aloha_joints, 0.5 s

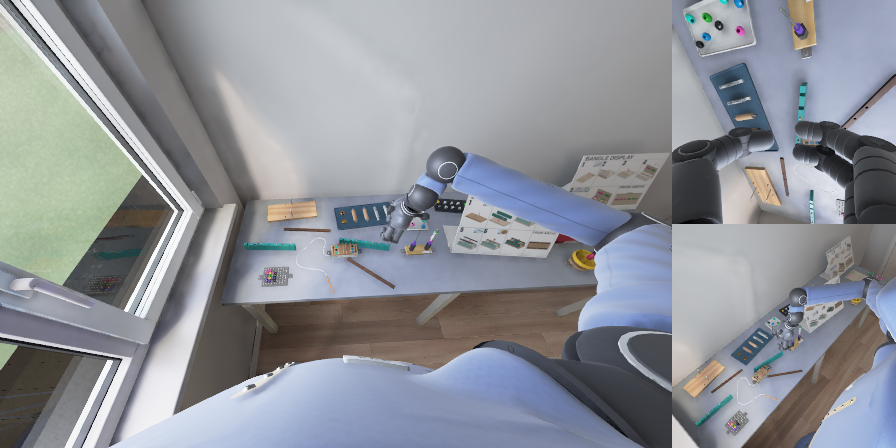R joints 50 56 -59 128 -84 -34 -13, 628 -252 166, 33 13 -93, -91 29 -29, 23, tips 0 -23 159, 15 22 160, -15 22 160. Torso joints 723. Camera 130 -14 849, 61 -5 -79, -9 -100 0
[0.865, 0.976, -1.025, 2.242, -1.469, -0.589, -0.235, 0.15, 0.000, -0.023, 0.159, 0.015, 0.022, 0.160, -0.015, 0.022, 0.160, 0.723]

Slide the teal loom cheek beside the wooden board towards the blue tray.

[1.134, 0.850, -1.405, 2.108, -1.469, -0.522, -0.124, 0.15, 0.000, -0.024, 0.159, 0.015, 0.022, 0.160, -0.015, 0.022, 0.160, 0.723]
